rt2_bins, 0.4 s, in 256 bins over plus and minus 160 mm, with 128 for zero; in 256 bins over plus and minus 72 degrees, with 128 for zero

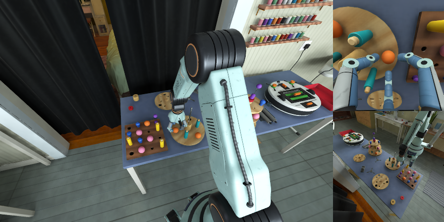R 425 -123 69, 0 0 -100, 72 69 0, 47, tips 0 -32 147, 28 16 146, -27 16 146. Base. Camera 41 170 745, 58 -34 -74, -51 -86 0

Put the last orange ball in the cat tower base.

0 153 150 167 128 128 101 166 128 128 128 129 128 128 128 128 128 128 128 128
